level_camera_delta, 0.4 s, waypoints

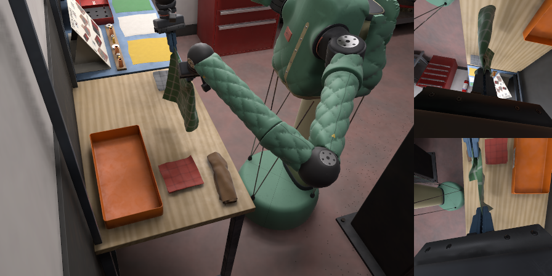R -92 783 1240, 16 95 -27, -86 0 -52, 2. L -22 824 1112, -18 81 55, -96 -2 -28, 3. Base. Camera 2011, 4 72 70, 100 -5 0

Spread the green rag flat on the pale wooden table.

R503467499521507512498 L491519502516497503497 B500500500
